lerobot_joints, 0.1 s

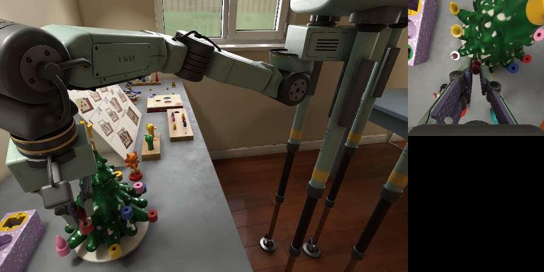R joints -28 109 -100 49 -78 103 -49, 657 490 144, 12 -16 -98, -83 -57 -1, 11. Torso joints 608. Base. Camera 432 728 422, 7 -87 -48, -100 -9 1
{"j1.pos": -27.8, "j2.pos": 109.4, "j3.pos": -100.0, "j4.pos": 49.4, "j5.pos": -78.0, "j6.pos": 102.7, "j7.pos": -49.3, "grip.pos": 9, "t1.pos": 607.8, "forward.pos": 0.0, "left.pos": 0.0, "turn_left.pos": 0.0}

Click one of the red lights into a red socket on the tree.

{"j1.pos": -27.4, "j2.pos": 108.9, "j3.pos": -100.1, "j4.pos": 50.3, "j5.pos": -78.1, "j6.pos": 102.1, "j7.pos": -48.7, "grip.pos": 0, "t1.pos": 607.8, "forward.pos": 0.0, "left.pos": 0.0, "turn_left.pos": 0.0}
